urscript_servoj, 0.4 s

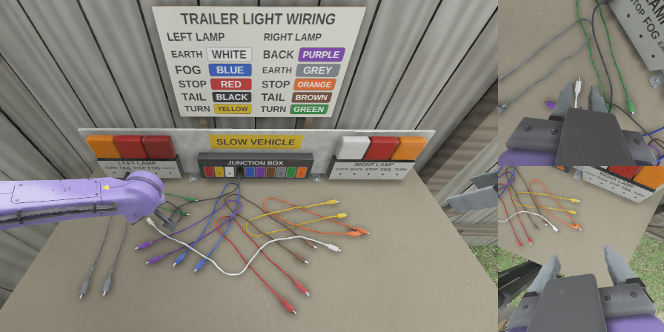R joints 146 102 72 122 -26 -133 43, 374 -405 304, 32 20 -93, 54 -84 0, 80. L joints 123 57 42 126 -88 -92 146, 470 304 78, 33 37 -87, 74 -67 0, 31. Torso joints 750. Base. Head 0 46. Camera 131 1 626, 69 1 -72, 1 -100 0
servoj([2.5533, 1.7886, 1.2540, 2.1315, -0.4595, -2.3199, 0.7479]) # right
rq_move(38) # right
servoj([2.1460, 0.9962, 0.7345, 2.2053, -1.5440, -1.5995, 2.5446]) # left
rq_move(171) # left
set_torso([0.750])
set_base([0.000, 0.000, 0.0000])
set_head([0.0080, 0.8090])

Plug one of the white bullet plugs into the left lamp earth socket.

servoj([2.5532, 1.7891, 1.2532, 2.1319, -0.4606, -2.3192, 0.7474]) # right
servoj([2.1197, 0.9860, 0.7222, 2.2032, -1.5832, -1.5738, 2.5612]) # left
